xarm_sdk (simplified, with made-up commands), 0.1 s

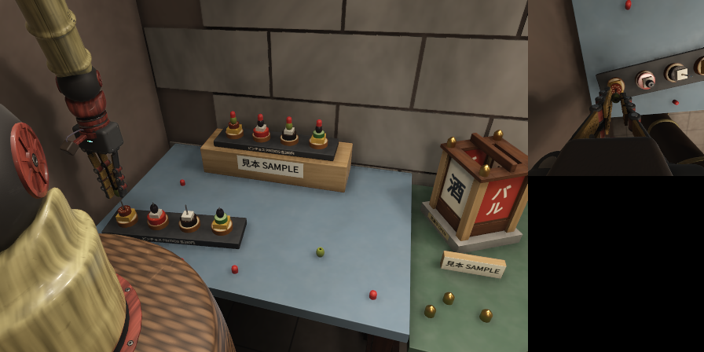R 486 358 129, 1 0 -100, 1 -100 0, 17. Base. Camera -76 -282 685, 75 32 -58, 36 -93 -5
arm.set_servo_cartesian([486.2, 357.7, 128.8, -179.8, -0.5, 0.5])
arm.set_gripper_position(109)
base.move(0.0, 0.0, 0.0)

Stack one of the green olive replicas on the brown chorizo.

arm.set_servo_cartesian([485.8, 357.6, 126.9, -179.7, -0.5, 0.5])
arm.set_gripper_position(86)
base.move(0.2, 0.0, 0.0)
